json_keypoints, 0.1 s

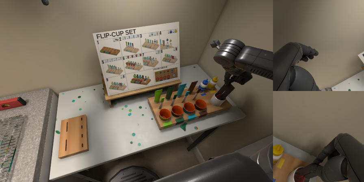R 332 -562 185, -1 -10 -99, -14 -98 10, 0, tips 16 41 124, 17 53 125, 6 45 63, -10 43 55, -22 42 51. L 582 92 513, 0 0 -100, -100 0 0, 96, tips 15 12 123, 21 -106 124, 4 -106 125, -13 -107 122, -28 -104 102. Base. Head -17 50. Camera 70 -25 618, 61 -19 -77, -29 -96 0
{"right": {"points": [333.2, -550.1, 304.3, 333.3, -552.6, 183.9, 330.4, -572.3, 186.0], "thumb": [15.8, 40.7, 124.1], "index": [17.0, 52.6, 125.4], "middle": [6.3, 44.8, 63.0], "ring": [-10.2, 42.7, 55.5], "little": [-22.2, 41.7, 50.6]}, "left": {"points": [582.5, 91.5, 633.0, 524.4, 91.5, 513.0, 640.4, 91.6, 512.9], "thumb": [15.1, 12.0, 123.1], "index": [21.1, -105.7, 124.2], "middle": [4.0, -106.2, 125.3], "ring": [-12.5, -106.9, 121.5], "little": [-28.1, -104.4, 102.2]}, "base": [0.0, 0.0, 0.000], "head": [-0.298, 0.872]}

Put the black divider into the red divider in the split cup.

{"right": {"points": [332.5, -549.6, 289.4, 332.5, -552.0, 169.0, 329.7, -571.7, 171.1], "thumb": [18.1, 51.3, 120.3], "index": [18.6, 41.9, 121.3], "middle": [6.3, 44.8, 62.8], "ring": [-10.3, 42.9, 55.3], "little": [-21.9, 41.7, 50.5]}, "left": {"points": [582.4, 91.7, 633.0, 524.3, 91.6, 513.1, 640.3, 91.7, 512.9]}, "base": [0.1, 0.0, 0.000], "head": [-0.297, 0.870]}
